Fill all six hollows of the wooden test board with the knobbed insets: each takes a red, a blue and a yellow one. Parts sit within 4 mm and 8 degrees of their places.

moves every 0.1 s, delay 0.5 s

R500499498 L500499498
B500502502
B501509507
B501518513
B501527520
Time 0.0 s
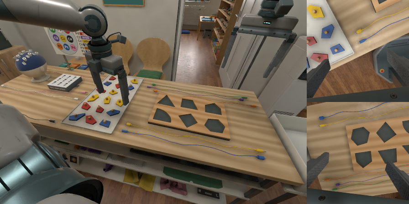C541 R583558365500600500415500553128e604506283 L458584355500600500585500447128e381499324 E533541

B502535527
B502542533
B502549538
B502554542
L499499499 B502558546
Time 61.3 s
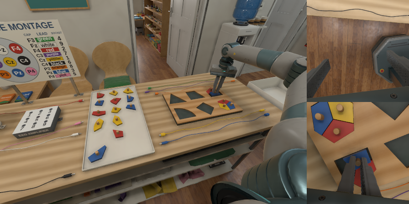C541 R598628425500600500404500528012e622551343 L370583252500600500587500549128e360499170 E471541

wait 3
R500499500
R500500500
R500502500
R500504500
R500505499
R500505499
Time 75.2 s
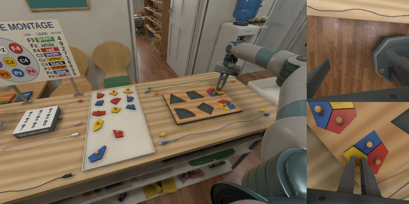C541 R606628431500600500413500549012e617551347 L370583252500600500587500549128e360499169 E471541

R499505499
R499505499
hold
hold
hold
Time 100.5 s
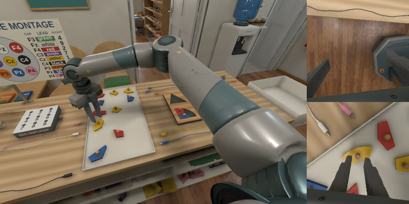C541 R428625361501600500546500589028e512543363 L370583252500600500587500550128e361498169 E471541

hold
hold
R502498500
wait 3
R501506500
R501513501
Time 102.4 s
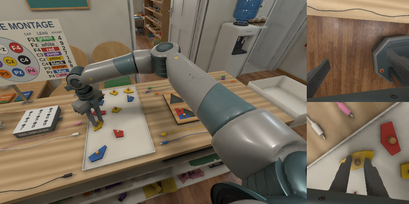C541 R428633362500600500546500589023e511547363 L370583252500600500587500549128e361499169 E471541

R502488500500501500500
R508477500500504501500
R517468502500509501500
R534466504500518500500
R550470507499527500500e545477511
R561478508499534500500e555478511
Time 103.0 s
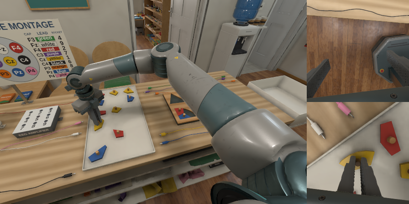C541 R428631362501600500546500589012e511546363 L370583252500600500587500549128e361499169 E471541

R567486509499537500500e561483510
R569493509499539499500
R569496510499539499500
R569498510499539499500
R570499510500539499500
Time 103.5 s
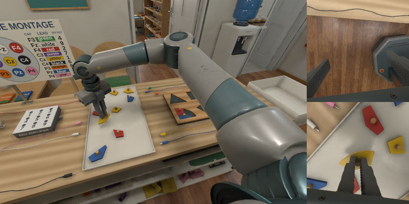C541 R445619365499600500572500569012e527538367 L370584252500600500587500549128e361499169 E471541

R570500509500539499500
R570500509500539499500
R569499510500539500500e565498488
R570499510499538500500
R569499509499538500500
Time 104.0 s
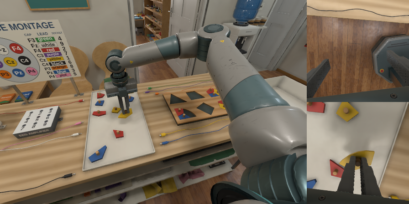C541 R470618369500600500597500524012e554534369 L370584252500600500587500549128e361499169 E471541

R569499509499538499500
R569500509500539499500
R569500510500539499500
R569501510500539499500e556509471
R569502509500538499500
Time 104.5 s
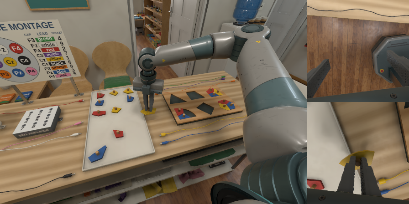C541 R499618374499600500595501469012e583534364 L370584252500600500587500549128e360499169 E471541

R567505509500535499500
R564510508500531499500
R553516507500524500500
R540520505500517500500
R524519503
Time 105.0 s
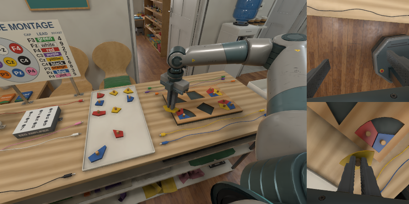C541 R527618378499600500563500422012e608538353 L370584252500600500587500549128e360499169 E471541

R512516501
R504509500
R501504499
hold
hold
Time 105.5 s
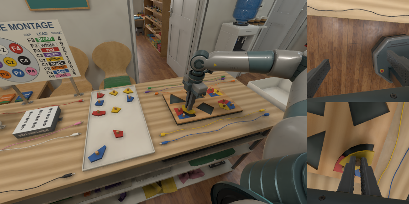C541 R548625382499600500534500406012e622545342 L370583252500600500587500549128e360499170 E471541

hold
hold
hold
R499499499
hold
hold
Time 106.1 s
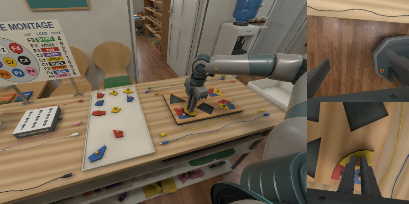C541 R549627382500600500533500406012e623546342 L370583252500600500587500549128e360499170 E471541

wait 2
R500500499
R499502499
R499503499
R499504499
R500505499
R500505499
R500505499
R500506499
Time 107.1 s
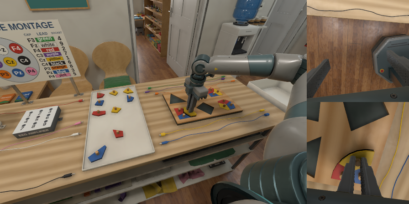C541 R548628382500600500533500406012e623546342 L370583252500600500587500549128e360499170 E471541

R500505499
hold
hold
R500499499
hold
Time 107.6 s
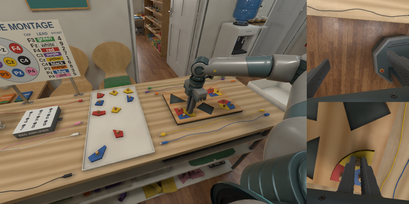C541 R548630382500600500533500406012e622547343 L370583252500600500587500549128e360499170 E471541

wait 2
R501500500500500500516
hold
R501496500
R499489499
R493478499500498500500
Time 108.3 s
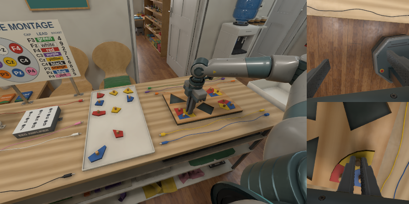C541 R548631382500600500533500406012e622547343 L370583252500600500587500549128e360499170 E471541

R483470500500496500500
R466469501500492500500
R450473502500488500500
R438481502500485499500e450480535
R433488502500484500500e442480536
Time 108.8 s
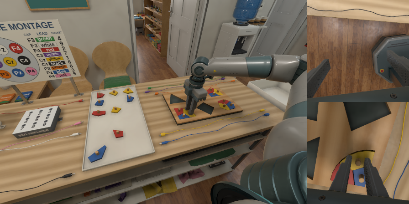C541 R548628382500600500534500406028e622546343 L370583252500600500587500549128e360499170 E471541

R431494502500484500500
R431497502500484500500
R431498502501483501500
R431499503501483501500
R431499503500483501500
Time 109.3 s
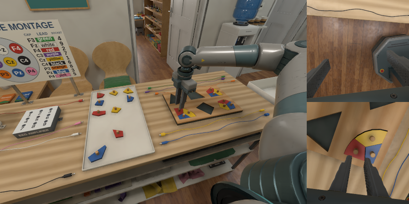C541 R525618383501600500551499414028e607539354 L370583252500600500587500549128e360499170 E471541

R431500503500484501500e432497518
R431500503500485501500
R434501503501486501500
R442503502501489501500
R453504501501493501500
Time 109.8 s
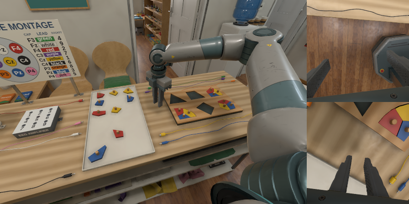C541 R499618384501600500569499427028e580536365 L370583252500600500587500549128e361499169 E471541

R468506501
R480506500
R491504500
R497502500
hold
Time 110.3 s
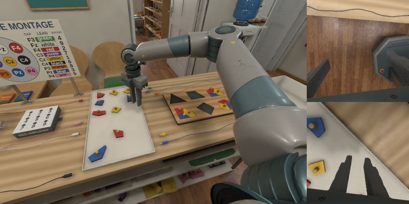C541 R473619385501600500581499441028e555536369 L370583252500600500587500549128e361499169 E471541

hold
hold
hold
hold
R502499500
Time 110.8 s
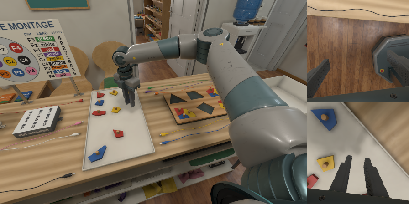C541 R467621385500600500581500442028e550537369 L370583252500600500587500549128e361499169 E471541

hold
R502499500
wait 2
B502500505
B507500518
B514501536
B521502550
B524502556
B523502555
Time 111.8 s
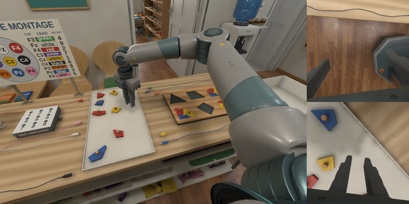C541 R467621385500600500581500442028e550537369 L370583252500600500587500549128e361499169 E471541

B518501547
B512501532
hold
hold
hold
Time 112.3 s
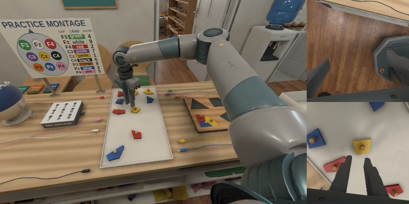C541 R467621385500600500581500442028e554537367 L370584252500600500587500549128e361499170 E471541

hold
hold
hold
hold
hold
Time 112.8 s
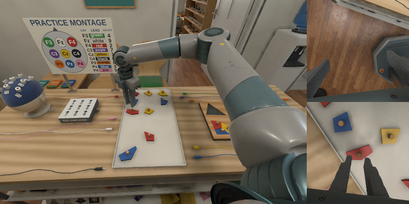C541 R467621385500600500581500442028e550537370 L370583252500600500587500549128e360499169 E471541

E497500
E480500
E456500
E439500
E441500
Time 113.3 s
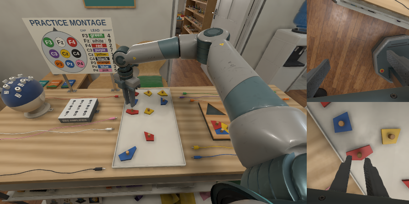C541 R467621385500600500581500442028e550537369 L370583252500600500587500549128e361499169 E471541

E461500
hold
hold
hold
hold
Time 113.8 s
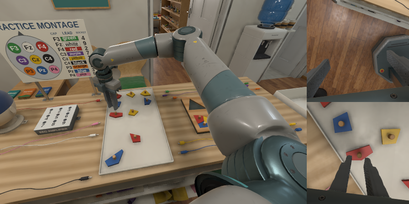C541 R435621375500600500592500460028e519537377 L368583224500600500575500567128e377499141 E459541

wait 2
R503507500
R505514501
R505521501
R504523501
R502522500
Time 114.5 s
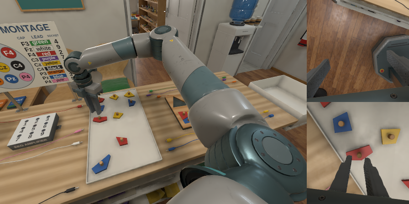C541 R426621370500600500594500466028e509537378 L369583215500600500570500572128e383499133 E455541

R502519500
R501513500
R501508500
hold
hold
